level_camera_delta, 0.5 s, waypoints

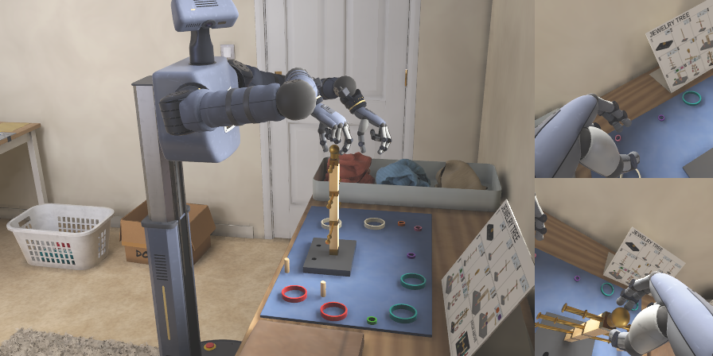R 174 521 1618, 0 100 0, 89 0 -45, 35, tips 14 21 125, 24 72 126, 6 72 126, -10 41 60, -22 40 54. L 311 581 1780, -10 95 -28, -94 0 33, 38, tips 15 -21 125, 24 -73 126, 6 -73 125, -10 -40 66, -22 -39 60. Base. Camera 892, -1 35 94, 100 4 0

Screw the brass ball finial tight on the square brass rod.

R500498501500430500501t500500500i500501500m500500500r500500506l501499504 L500500500500500500501t500500500i500499500m500500500r500500500l500500500 B500500500
